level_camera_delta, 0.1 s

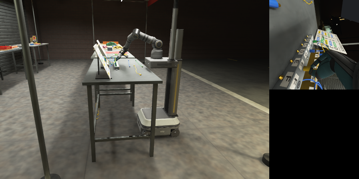R -221 320 2073, -61 79 -7, -9 -15 -98, 0, tips 10 32 103, 13 49 106, 5 37 58. Base. Camera 1203, 1 31 95, 100 -2 0

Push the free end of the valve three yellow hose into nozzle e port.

R499500501500500499501t503502500i501494498m500500500 B500500500
